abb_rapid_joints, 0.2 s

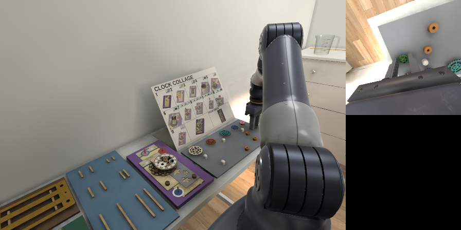R joints 55 65 55 0 59 -56, 396 -488 25, 0 0 -100, -1 100 0, 29. Torso joints 513. Base. Camera -15 310 537, 71 -54 -46, -63 -77 -7
MoveAbsJ [55.4,65.4,55.4,-0.1,59.2,-55.8], vmax, fine, tool0;
g_MoveTo 29.3;
Set_torso [512.8];
Set_base [0.0,0.0,0.0];

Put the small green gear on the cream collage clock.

MoveAbsJ [55.4,63.7,55.6,-0.2,60.7,-55.8], vmax, fine, tool0;
g_MoveTo 0.0;
